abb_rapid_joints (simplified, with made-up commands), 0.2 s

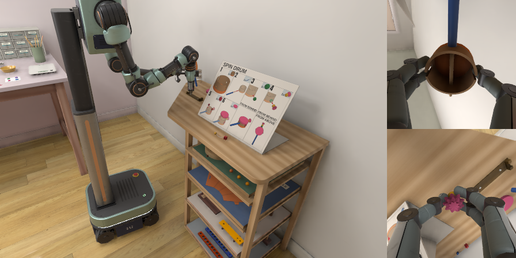R joints 9 -4 111 10 -110 -58, 477 -164 1021, 16 24 -96, 44 85 29, 7, tips 0 -12 145, 12 12 146, -12 12 146. L joints 5 -4 71 126 -57 159, 581 49 1100, 64 -66 39, 76 60 -25, 65, tips 0 42 146, 12 -40 147, -12 -41 146. Torso joints 879. Base. Camera -112 -1334 1544, 40 76 -52, 89 -45 3
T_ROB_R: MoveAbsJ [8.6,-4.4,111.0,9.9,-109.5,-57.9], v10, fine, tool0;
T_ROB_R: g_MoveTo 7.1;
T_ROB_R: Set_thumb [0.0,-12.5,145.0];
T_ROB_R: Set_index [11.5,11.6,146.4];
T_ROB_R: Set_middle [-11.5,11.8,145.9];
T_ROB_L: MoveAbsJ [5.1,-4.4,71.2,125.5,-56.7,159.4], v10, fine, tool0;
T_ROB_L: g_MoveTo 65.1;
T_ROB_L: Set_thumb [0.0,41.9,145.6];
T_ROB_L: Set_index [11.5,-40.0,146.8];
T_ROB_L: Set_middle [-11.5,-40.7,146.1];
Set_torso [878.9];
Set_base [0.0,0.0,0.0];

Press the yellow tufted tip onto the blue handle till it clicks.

T_ROB_R: g_MoveTo 0.0;
T_ROB_R: Set_thumb [0.0,-5.0,142.1];
T_ROB_R: Set_index [11.5,5.7,143.5];
T_ROB_R: Set_middle [-11.5,4.9,142.9];
T_ROB_L: MoveAbsJ [5.2,-4.4,71.1,125.5,-56.7,159.4], v30, fine, tool0;
T_ROB_L: g_MoveTo 50.1;
T_ROB_L: Set_thumb [0.0,21.8,142.6];
T_ROB_L: Set_index [11.5,-26.0,145.6];
T_ROB_L: Set_middle [-11.5,-24.9,143.6];
Set_base [-0.8,-1.8,-0.3];
